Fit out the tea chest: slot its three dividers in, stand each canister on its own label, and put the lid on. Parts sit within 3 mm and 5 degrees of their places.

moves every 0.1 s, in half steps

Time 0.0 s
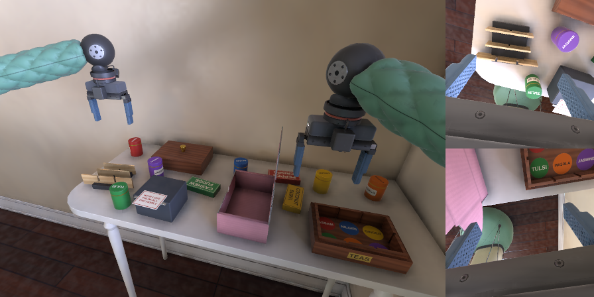C528 R558571352500600500598500482110e600544236 L411572426500600500598500482110e299541372

R498496498 L498498498
R498492498 L497494497
R498482498e495494511 L496482499e507486504
R497466497e495478511 L496466499e507470504
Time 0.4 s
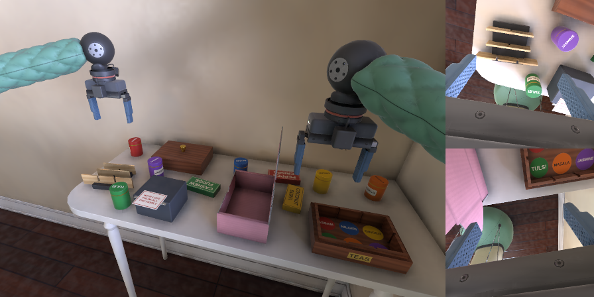C528 R558569352500600500598500482110e600543236 L411570426500600500598500482110e299540372

R497452497e497464512 L498452500e509458504
R497442497e499462514 L498444498e511456506
R498446498e497466514 L498448498e511458505
R498448498e495464513 L498450498e509458504
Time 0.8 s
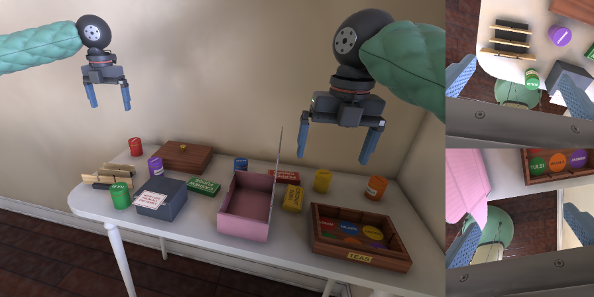C528 R558558352500600500598500482110e601534236 L411559426500600500598500482110e299530372

R498456498e495466511 L497456497e508458502
R498452498e497462512 L496452499e507456504
R498456498e495466511 L496454499e509458504
R497452497e497464512 L498452498e509458504
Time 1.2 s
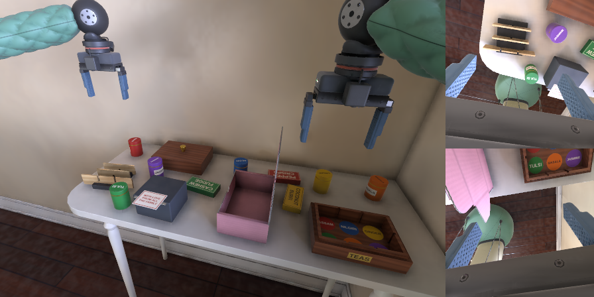C528 R558550352500600500598500482110e601524236 L411550426500600500598500482110e299521372

R497454497e495466511 L498454498e509460504
R498452498e495464511 L498454498e509458504
R498462498e494468509 L498462498e508460502
R498476498e494480509 L497476497e508472502
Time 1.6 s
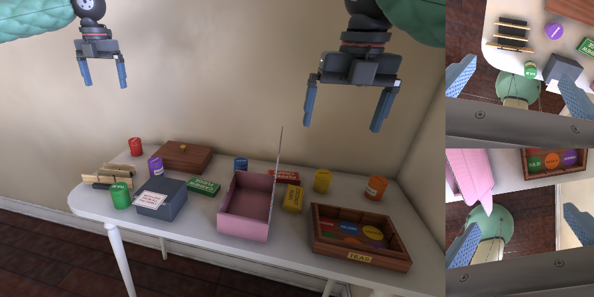C528 R558541352500600500598500482110e600515236 L411542426500600500598500482110e299512372

hold
hold
L498498500
hold
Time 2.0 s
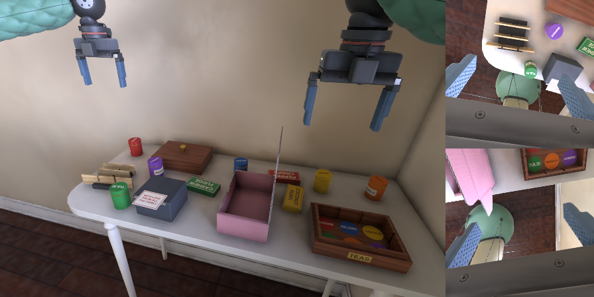C528 R558541352500600500598500482110e600514236 L411542426500600500598500482110e299511372

hold
B501503502
B504512509
B509526519
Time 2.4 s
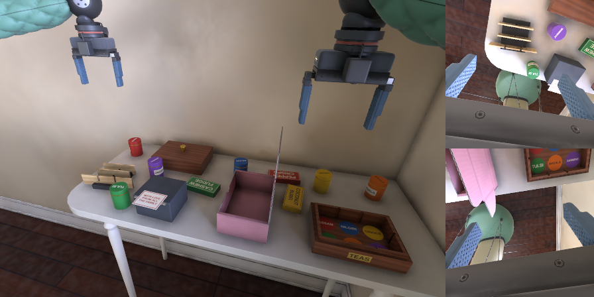C528 R554542355499600500599501484110e599514239 L406541427499600500599501483110e296511372

B513540530
B516550537
B518556542
B518557542
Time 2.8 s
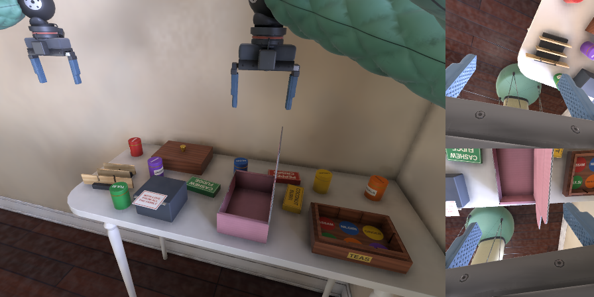C528 R518541381500600500600500494110e579515267 L363543436500600499600500494110e264511368

B517555542
B514545534
B512535527
B507519515
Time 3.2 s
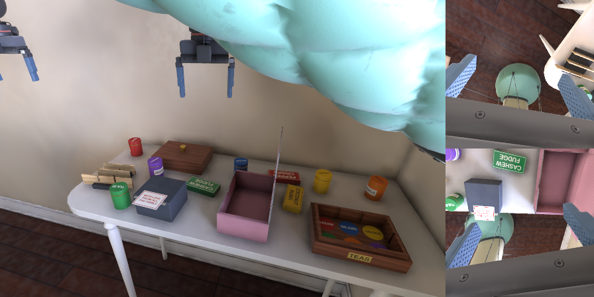C528 R491541396501600500600499503110e558513290 L331542438501600500600499502110e235511362

hold
hold
hold
hold
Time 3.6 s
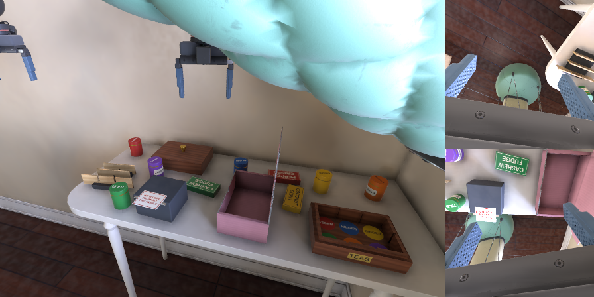C528 R490542398500600500600500504110e556513293 L330541438499600500600501504110e232511362

hold
hold
hold
hold
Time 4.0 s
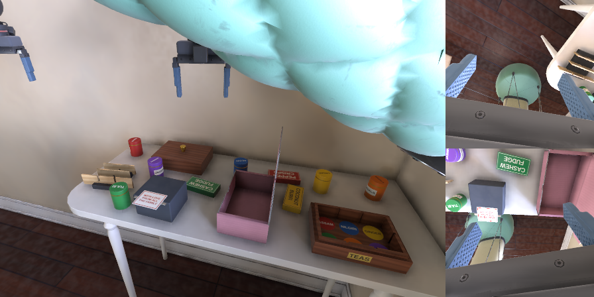C528 R488541398500600500600500504110e555514294 L328542439500600500600500504110e231511361

hold
hold
hold
R492498498500498500500
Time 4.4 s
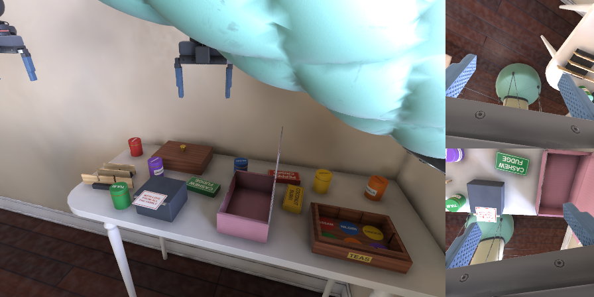C528 R490541398500600500600500504110e556514294 L330542439500600500600500503110e232511362

R485502501500496500500
R477508501500492502500
R469516503500488502500e484520527
R456524505500482502500e480524535
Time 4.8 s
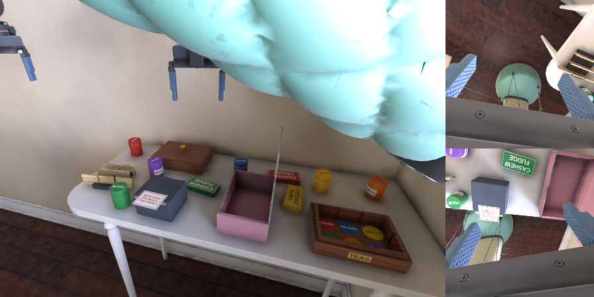C528 R484544399499600499599501511110e554516296 L329542439500600500600500504110e232511361

R445530506499478504500e475530542
R433534508499474504500e471536547
R424536510499468504500e468536552
R414538510501464504500e463536557
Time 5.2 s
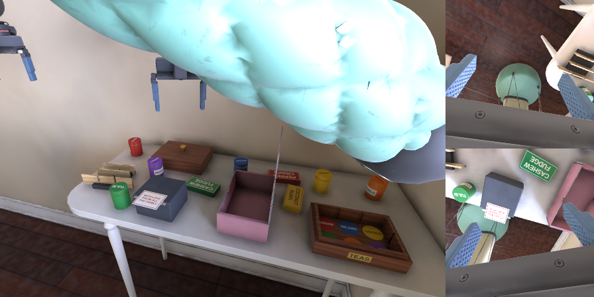C528 R470552401496600498595504531110e550521304 L329542439500600500600500503110e232511361

R404538510501462506500e460534561
R396538508501460504500e456532568
R392538505501456504500e453530574
R389536502501454504500e451528575
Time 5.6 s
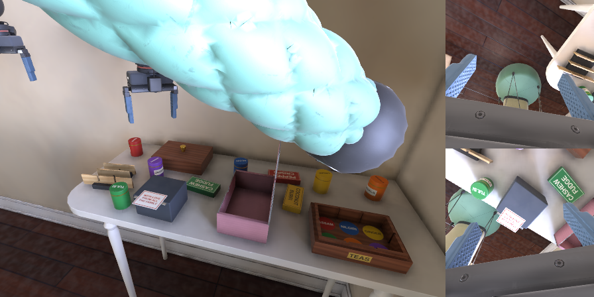C528 R452560403495600497584506554110e542527316 L329542439500600500600500503110e232511361

R387534500503454503500e448522577
R388530498504452501500e448516579
R391528495504452501500e448512579
R399524492504454501500e449508575
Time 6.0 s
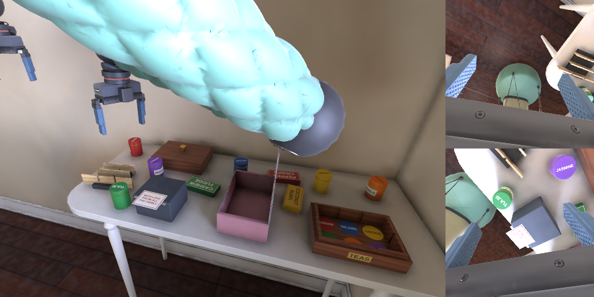C528 R427568403495600497558505581110e533530331 L329542439500600500600500503110e232511361

R406522488504456499500e452502571
R413520485502458498500e452498569
R423516485502462498500e455496564
R431514487503464497500e459494559
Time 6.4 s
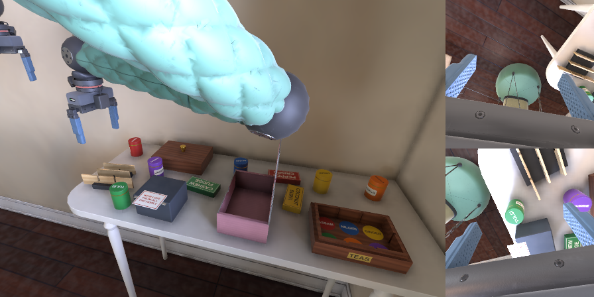C528 R410573400497600498531503595110e524529344 L329542439500600500600500503110e232511361

R443512488505468497500e462492551
R457510489503474497500e471492541
R468510489502480498500e474494533
R477504491502486498500e480494524
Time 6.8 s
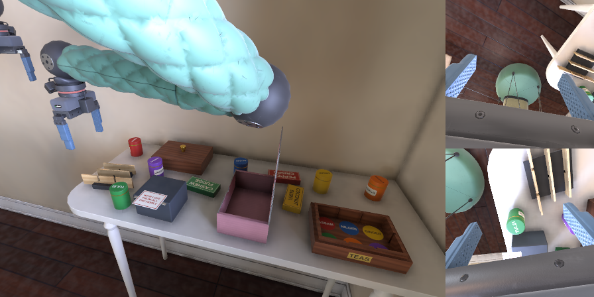C528 R402575399500600500515500599110e519527352 L329542439500600500600500503110e232511361

R485502493500490500500e486498517
R493498496
hold
hold
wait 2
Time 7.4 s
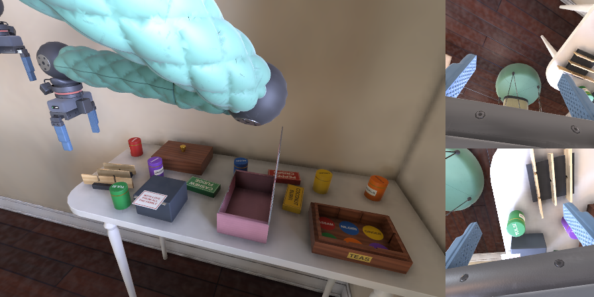C528 R400575398500600500511500599110e517527354 L329542439500600500600500504110e232511361

R499496496
hold
hold
hold
R503502513500500500460
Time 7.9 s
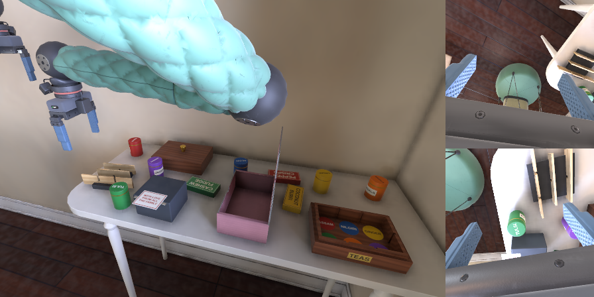C528 R400575398500600500511500599110e517527354 L329542439500600500600500504110e232511361

R508512528500500500460
R510538539502500500460
R510564539502500498460
R510586531500500498460
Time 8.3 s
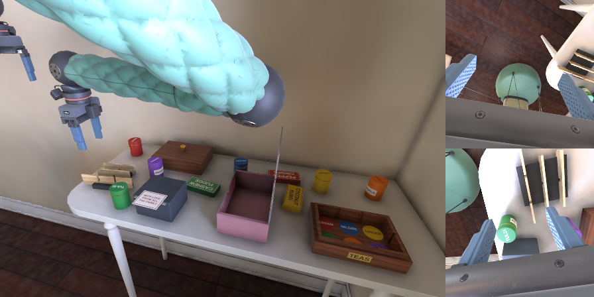C528 R401583405500600500511500599060e516528354 L329542439500600500600500504110e232511361

R507594522500500500466
R504594511
R501584504
R500564500
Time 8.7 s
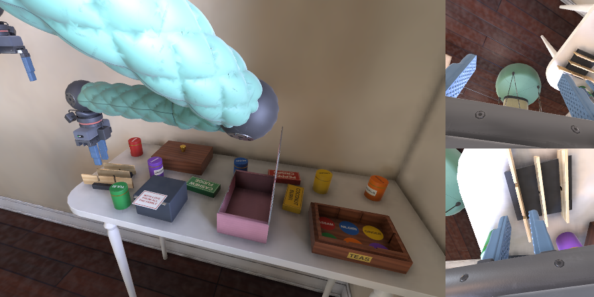C528 R402602409500600499511501599026e514534351 L329542439500600500600500503110e232511361

R500544498
R500518500
R500504498
hold
hold
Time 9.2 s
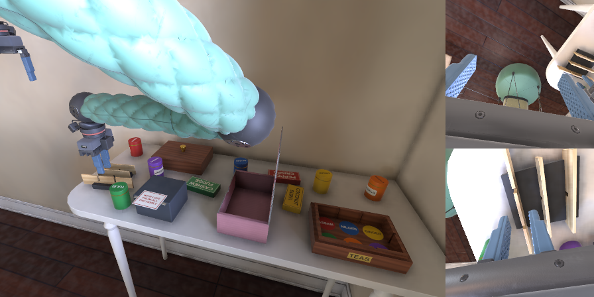C528 R402609409500600500511500599026e513536350 L329542439500600500600500503110e232511361

R500508498
R500522498502498500500
R498538498
R500544498
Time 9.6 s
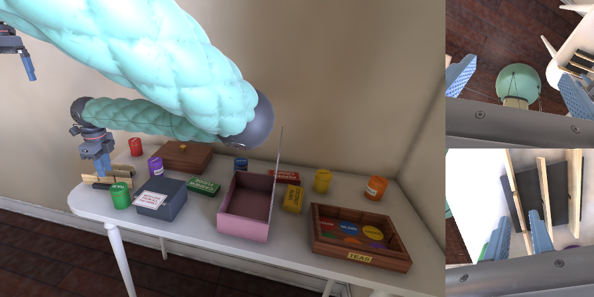C528 R402613409500600500510500599026e512538349 L329542439500600500600500503110e232511361

R500538498
R500526500
R498512498
hold
